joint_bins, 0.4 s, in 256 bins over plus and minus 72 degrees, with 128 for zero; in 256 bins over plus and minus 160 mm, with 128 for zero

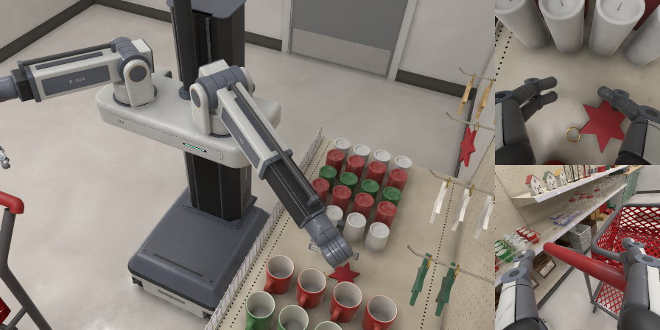R joints 33 94 16 72 -76 16, 591 -251 368, 72 63 -29, 63 -77 -13, 126, tips 0 -75 146, 12 74 147, -12 74 147. L joints 59 73 153 -26 -98 -141, 188 613 45, -58 -12 -81, -13 99 -6, 56, tips 0 37 135, 12 -36 136, -12 -36 136. Torso joints 620. Camera 996 720 1198, -63 -31 -71, -44 90 0

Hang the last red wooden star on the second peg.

128 128 128 128 128 128 255 128 128 128 128 128 128 128 128 128 132 130 143 138 122 142 114 128 128 128 128 128 128 128 128 128 128
